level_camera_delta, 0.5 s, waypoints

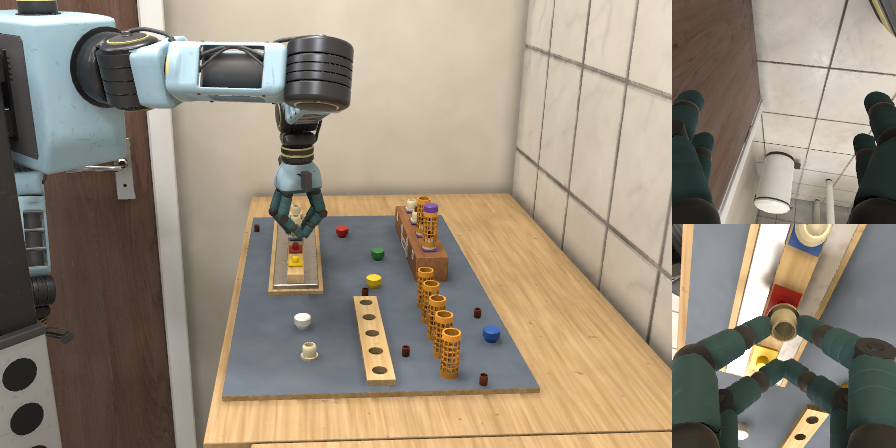R -69 471 1281, 1 100 0, 92 0 39, 13, tips 19 -15 129, 19 15 130, -19 5 127, -19 -5 127. L -712 877 1454, -29 95 11, 7 14 -99, 112, tips 19 66 131, 19 -66 131, -19 -66 131, -19 66 131. Base. Camera 1463, 0 34 94, 100 0 0

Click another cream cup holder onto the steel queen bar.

R499514499501500500487t500522489i500466479m500476483r500523485 L500500500 B500500500
